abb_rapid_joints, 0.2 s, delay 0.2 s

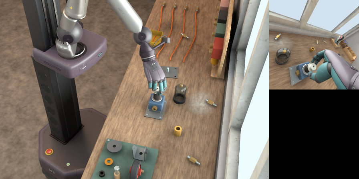R joints -34 20 -30 115 -30 21 61, 527 15 129, -1 1 -100, 89 -46 -1, 32, tips 15 23 124, 24 70 125, 6 71 125, -10 40 65, -22 39 60. Torso joints 682. Base. Camera 1037 -911 1179, -39 58 -71, 82 57 1
MoveAbsJ [-34.4,19.5,-30.5,114.6,-30.1,20.6,61.3], vmax, fine, tool0;
g_MoveTo 32.2;
Set_thumb [15.0,23.3,124.4];
Set_index [23.9,70.2,125.3];
Set_middle [6.0,70.8,125.0];
Set_ring [-9.6,40.4,65.5];
Set_little [-21.5,39.3,59.5];
Set_torso [682.3];
Set_base [0.0,0.0,0.0];

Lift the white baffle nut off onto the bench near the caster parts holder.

MoveAbsJ [-45.9,35.0,-40.9,97.2,-17.6,57.1,101.6], vmax, fine, tool0;
g_MoveTo 32.0;
Set_thumb [14.8,23.0,124.4];
Set_index [23.9,70.1,125.2];
Set_middle [6.0,70.6,124.9];
Set_ring [-9.6,40.3,65.4];
Set_little [-21.1,39.0,59.1];
Set_base [0.1,0.1,0.0];
